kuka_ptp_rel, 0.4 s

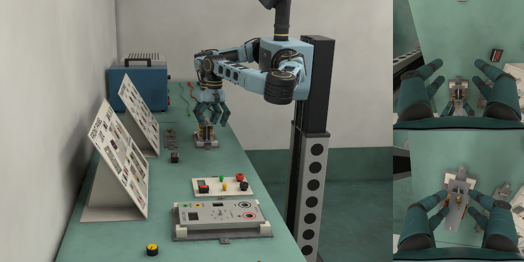R joints 78 10 -86 103 79 -94 77, 363 49 111, 1 0 -100, 97 25 1, 37, tips 19 -27 131, 19 27 131, -19 26 131, -19 -27 131. L joints 76 70 -72 132 -91 97 60, 363 236 161, 0 0 -100, 100 -1 0, 55, tips 19 36 131, 19 -35 131, -19 -35 131, -19 36 131. Torso joints 730. Base. Camera 581 1778 635, -9 -95 -31, -100 10 1

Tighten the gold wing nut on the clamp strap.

R: PTP_REL {A1 1.82, A2 0.31, A3 -1.59, A4 0.07, A5 1.76, A6 1.78, A7 -44.43}
R: GRIP(37.4)
L: GRIP(56.0)
